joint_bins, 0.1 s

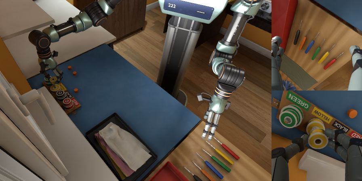R joints 29 40 58 37 -88 -117, 529 -562 97, 9 2 -100, -13 99 1, 29, tips 0 -22 145, 12 22 146, -12 25 147. L joints 10 0 113 0 -99 0, 534 235 165, 40 0 -91, -91 0 -40, 126, tips 0 75 145, 12 -74 147, -12 -74 147. Torso joints 734. Base. Camera 1006 56 837, -61 -19 -77, -36 93 5

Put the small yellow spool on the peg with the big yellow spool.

131 127 123 126 129 126 28 128 128 128 128 128 128 128 128 128 128 128 128 128 128 128 255 128 128 128 128 128 128 128 128 128 128 128 128 128
